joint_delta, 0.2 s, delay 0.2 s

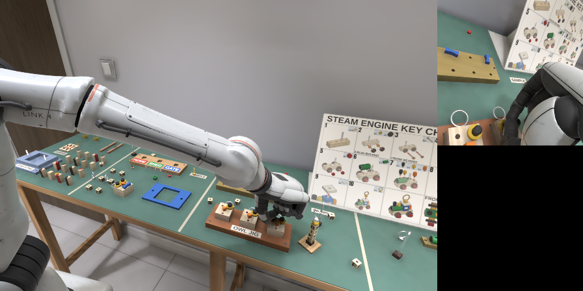R joints 62 6 112 20 26 -42, 393 -509 52, 7 -8 -99, 67 -73 10, 0, tips 24 58 152, 27 74 154, 9 62 92, -14 59 81, -30 59 74. Torso joints 365. Camera -124 -455 530, 87 19 -45, 23 -97 2

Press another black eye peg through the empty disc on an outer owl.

R500500496485511507506t500486504i498515503m500499512r500499508l501497510 T499
